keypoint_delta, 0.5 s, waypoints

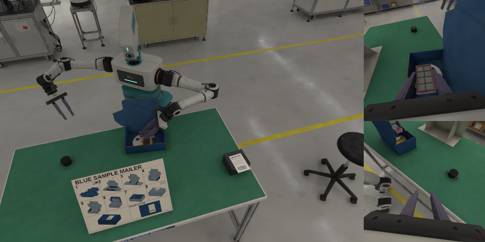R -747 1037 1049, 42 82 -39, -67 0 -74, 40. L -237 1077 928, -71 69 -13, -17 0 98, 53. Base. Camera 1182, -1 72 69, 100 1 0

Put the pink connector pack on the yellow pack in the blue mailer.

R500500500 L496552502499500521497501494 B500500500
